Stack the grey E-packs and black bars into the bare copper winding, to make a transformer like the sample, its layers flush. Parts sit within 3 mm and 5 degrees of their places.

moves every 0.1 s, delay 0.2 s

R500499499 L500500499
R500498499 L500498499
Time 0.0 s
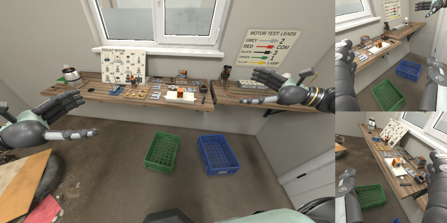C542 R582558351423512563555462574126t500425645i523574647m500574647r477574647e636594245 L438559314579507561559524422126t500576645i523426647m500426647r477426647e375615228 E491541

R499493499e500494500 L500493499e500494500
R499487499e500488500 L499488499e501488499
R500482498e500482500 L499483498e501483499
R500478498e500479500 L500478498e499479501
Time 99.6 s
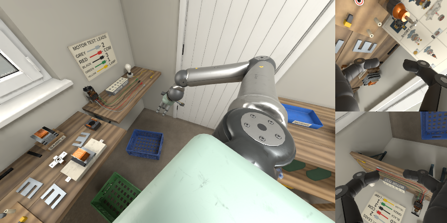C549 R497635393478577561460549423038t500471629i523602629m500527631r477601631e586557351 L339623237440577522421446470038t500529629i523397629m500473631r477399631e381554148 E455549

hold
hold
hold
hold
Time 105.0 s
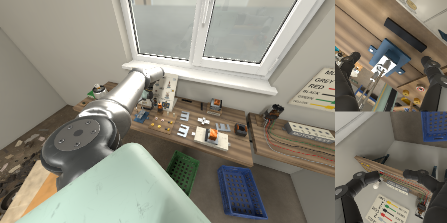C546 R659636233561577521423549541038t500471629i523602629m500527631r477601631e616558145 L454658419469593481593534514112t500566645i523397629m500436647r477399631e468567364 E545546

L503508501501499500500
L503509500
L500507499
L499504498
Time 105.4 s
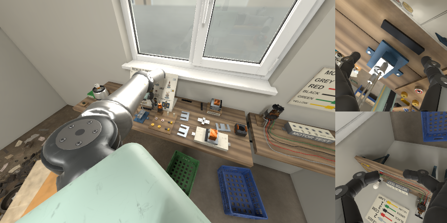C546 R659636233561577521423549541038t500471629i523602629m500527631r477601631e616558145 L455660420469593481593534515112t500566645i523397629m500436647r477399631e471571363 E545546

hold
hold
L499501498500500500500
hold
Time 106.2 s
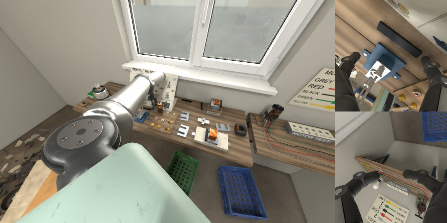C546 R659636234561577521423549541038t500471629i523602629m500527631r477601631e616558145 L455663421470593481593533514112t500565645i523397629m500436647r477399631e472573362 E545546

L494495501504508510500e496488503
L492495502504508511500e497489502
L491495503503508511500
L490495504503508510500t500499501
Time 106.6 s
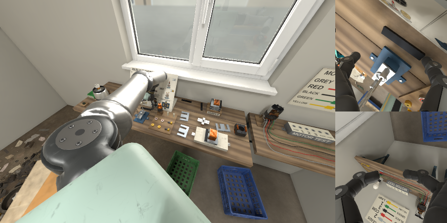C546 R659637234561577521423549541038t500471629i523602629m500527631r477601631e616558145 L453662422458590488590543508113t500566644i523397629m500436647r477399631e471570363 E545546

L489496504503508509500
L487496504503507508500t500498501
L487497504503506507500
L487497504503505507500
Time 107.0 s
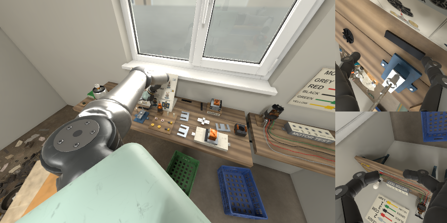C546 R659636234561577521423549541038t500471629i523602629m500527631r477601631e616558145 L448660425445583498583555499113t500566645i523397629m500436647r477399631e469566364 E545546

L488497503502504506500
L490498503502504504500
L492498502502503503500e496504501
L494498501501502503500
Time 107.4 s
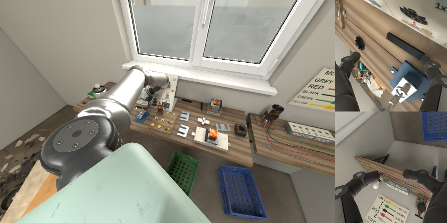C546 R659636234561577521423549541038t500471629i523602629m500527631r477601631e616558145 L444659427438578505578562496112t500565645i523397629m500436647r477399631e468565364 E545546

Lt500501500
L499499499
hold
hold
hold
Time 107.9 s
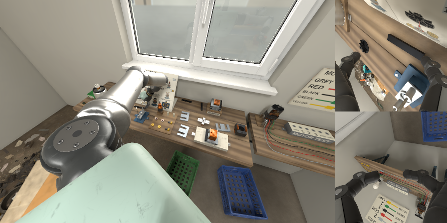C546 R659636234561577521423549541038t500471629i523602629m500527631r477601631e616558145 L441658428435576508576565494112t500565645i523397629m500436647r477399631e466565364 E545546

hold
hold
L499499498
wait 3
L500490498501499500500
L499482498502498498500
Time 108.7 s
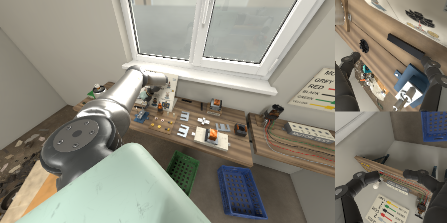C546 R659636234561577521423549541038t500471629i523602629m500527631r477601631e616558145 L441658427436576508576565494112t500565645i523397629m500436647r477399631e466565364 E545546

L492485499506494492500
L483494500511490487500e450487498
L477500501513487483500
L475503502513485481500
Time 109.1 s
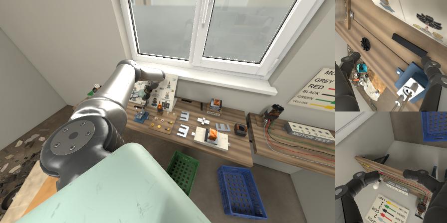C546 R659636233561577521423549541038t500471629i523602629m500527631r477601631e616558145 L440653427439579509579561501112t500566645i523397629m500436647r477399631e458559364 E545546

L477507502513484481500
Re501500502 L479511501511486483500e454507484
L485512500507490487500
L490512500504494492500
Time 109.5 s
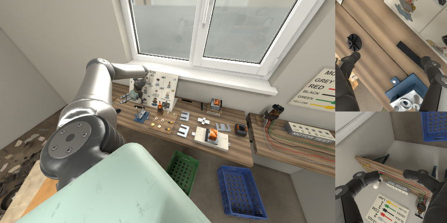C546 R659636234561577521423549541038t500471629i523602629m500527631r477601631e617558145 L430656428462591515589531532112t500566645i523397629m500436647r477399631e433556360 E545546

L497507500
hold
hold
hold
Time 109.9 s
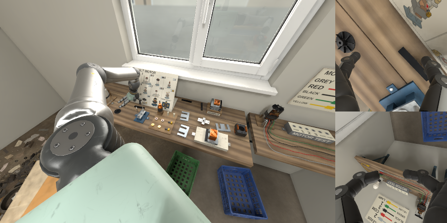C546 R659636234561577521423549541038t500471629i523602629m500527631r477601631e617558145 L427661429470594517589521541112t500566645i523397629m500436647r477399631e424559356 E545546

hold
hold
L500502498
L500508498
L500511498501499500500
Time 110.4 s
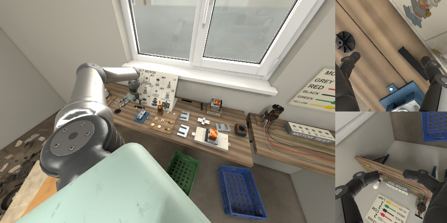C546 R659636234561577521423549541038t500471629i523602629m500527631r477601631e617558145 L427661429470594517589521541112t500566645i523397629m500436647r477399631e424559356 E545546

L500509499
L498506496500500500500
L496503493
L492502488
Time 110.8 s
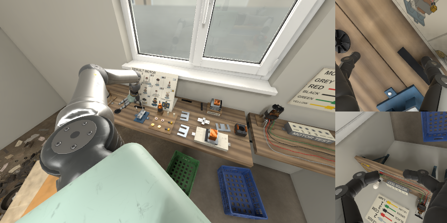C546 R659636234561577521423549541038t500471629i523602629m500527631r477601631e617558145 L427665428470594517589521541112t500566645i523397629m500436647r477399631e425560356 E545546

L490501485t500498500
L491501487
L495500493
Lt500496501
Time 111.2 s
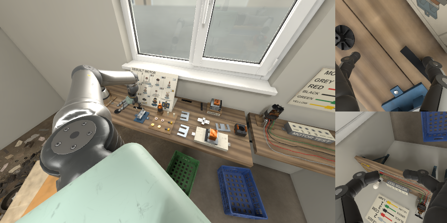C546 R659636234561577521423549541038t500471629i523602629m500527631r477601631e617558145 L424666424471594518589519541114t500568644i523397629m500436647r477399631e420560354 E545546

hold
hold
L500496499500500500500t500496502
L500492500500500501500t500496501m500501500r500498498
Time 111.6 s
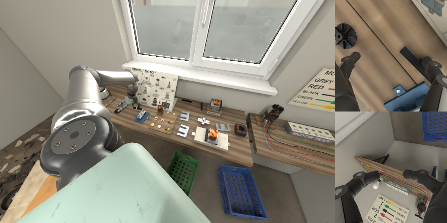C546 R659636234561577521423549541038t500471629i523602629m500527631r477601631e617558145 L424666423471594518589520541113t500567644i523397629m500436647r477399631e418560353 E545546

L500489500t500495500m500505500
L501489500t500493500m500508500
L502491500500497499500t500491500m500510500
L502495500500494497500t500492500m500511500
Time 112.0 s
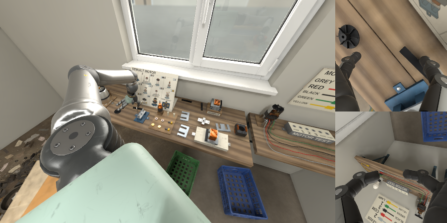C546 R659636234561577521423549541038t500471629i523602629m500527631r477601631e617558145 L424663424470594518589520541108t500563645i523397629m500437647r477399631e418559353 E545546

L502498501501492496500t500493500m500511500
L501499501501491495500t500494499m500511497
L502500501501490495500t500494500m500512493
L502500501501489494500t500493500m500512489
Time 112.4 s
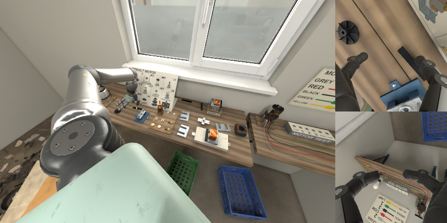C546 R659636234561577521423549541038t500471629i523602629m500527631r477601631e617558145 L425661424473595516585516550085t500554645i523397629m500452647r477400631e418559353 E545546

L503500501501489494500t500492497m500511487
L502500501500488495500t500491494m500510490
L503501501500488495500t500491491m500510495
L503501501500488494500t500491488m500510498
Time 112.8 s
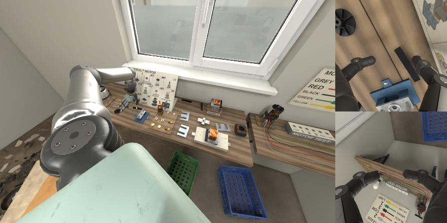C546 R659636234561577521423549541038t500471629i523602629m500527631r477601631e617558145 L426662425479597512577508563061t500546644i523397629m500468634r477400631e419559353 E545546

L502500501500488494500t500491488m500506499
L502500500500488495500t500491492m500504500
L503501500500489495500t500493496m500502500
L503501501499489495500t500494499
